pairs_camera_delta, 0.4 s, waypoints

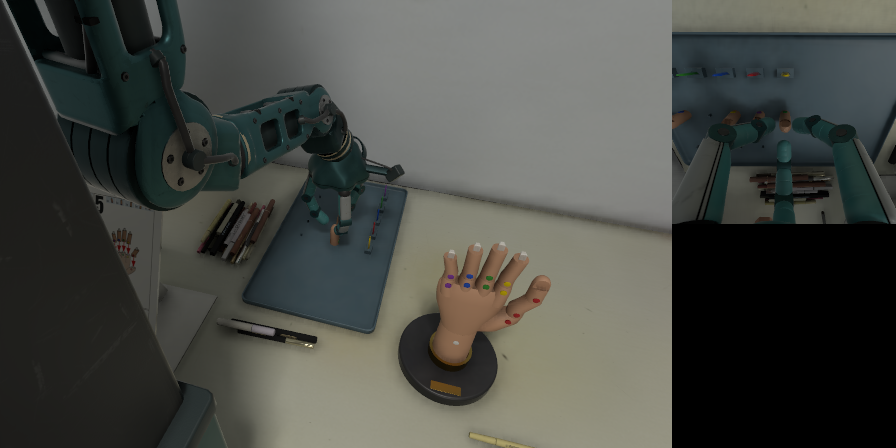R 0 -8 743, -3 74 67, -71 46 -54, 25, tips 0 -21 152, 17 10 152, -18 10 152. Base. Camera 553, 3 -74 -67

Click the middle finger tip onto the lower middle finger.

position x=-1 y=+22 z=+19 rotation rx=+0.0 ry=+0.0 rz=-0.1 grip=-1 thumb thumb_x=+0 thumb_y=+1 thumb_z=-1 index index_x=-1 index_y=+0 index_z=+0 middle middle_x=+0 middle_y=+0 middle_z=+0 | base forward=+0 left=+0 turn_left=+0.0
